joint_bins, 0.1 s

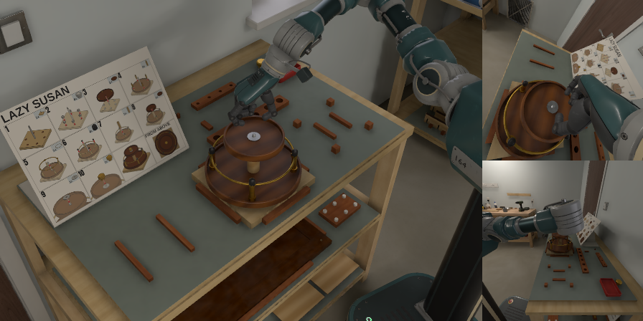R joints 26 108 -21 123 -94 55 -139, 437 -364 212, 0 5 -100, 99 -13 -1, 28, tips 16 17 107, 16 76 108, 6 44 74, -10 40 66, -21 39 59. Torso joints 647. Base. Camera 920 502 1066, -33 -63 -70, -89 46 0

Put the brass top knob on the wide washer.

128 128 129 128 128 128 128 73 128 128 128 128 128 128 128 128 128 128 128 128 128 128 128 128 128 128 128
